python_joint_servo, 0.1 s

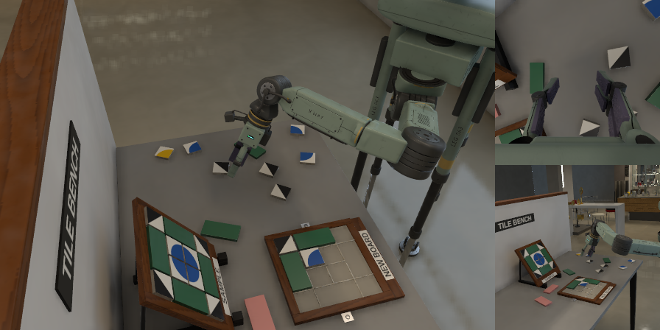R joints -23 105 79 110 94 81 -24, 686 -311 104, 36 -24 -90, -87 -44 -23, 63. Torso joints 616. Base. Camera 1327 211 885, -58 -44 -69, -60 80 0
arm.servo_j([-0.403, 1.828, 1.373, 1.921, 1.634, 1.411, -0.426])
arm.gripper.move(0.063)
torso.move(0.616)
base.move(0.000, 0.000, 0.000)

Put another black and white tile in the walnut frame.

arm.servo_j([-0.283, 1.830, 1.392, 1.817, 1.570, 1.450, -0.513])
